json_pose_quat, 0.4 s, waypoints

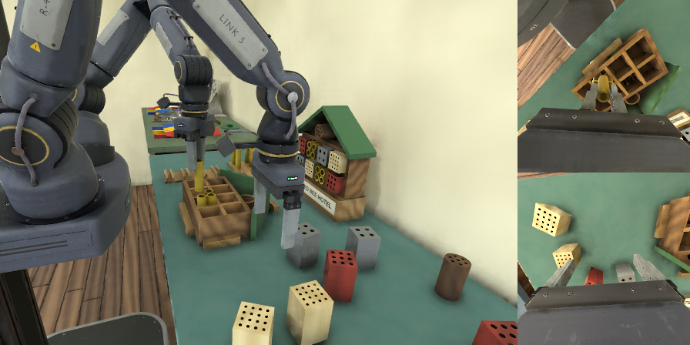R 423 -347 936, 0 0 -100, -1 100 0, 110. L 343 -40 954, 0 0 -100, 70 71 0, 23. Base. Camera 223 -758 1201, 36 87 -35, 93 -36 4
{"right": {"position": [0.423, -0.347, 0.936], "rotation": [0.001, 0.005, -1.000, -0.002], "gripper": 0.110}, "left": {"position": [0.343, -0.040, 0.954], "rotation": [0.000, -0.379, -0.926, 0.000], "gripper": 0.023}, "base": [0.000, 0.000, 0.000]}

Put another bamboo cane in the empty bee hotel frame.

{"right": {"position": [0.423, -0.346, 0.937]}, "left": {"position": [0.341, -0.039, 0.951], "rotation": [0.000, -0.379, -0.925, 0.001], "gripper": 0.013}}
